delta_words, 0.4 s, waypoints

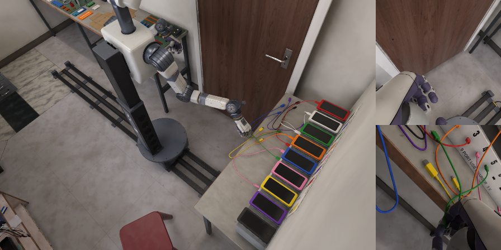R 216 1349 777, -14 98 -16, 76 0 -65, 0, tips 17 36 107, 19 50 108, 7 44 75, -10 40 66, -21 39 59. L -207 1158 1365, -6 74 -67, -76 -46 -45, 14, tips 17 -26 106, 17 -67 108, 7 -43 74, -10 -40 66, -21 -39 60. Base. Camera 2104, -9 84 54, 99 10 0

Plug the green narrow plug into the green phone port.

R right 4 up 24 near 2 tipaway 3 tipright 3t500507499i500498499m500500500r500500500l500500500 L right 0 open 1t500501501i500500500m500500500r500500500l501500499 B500500500
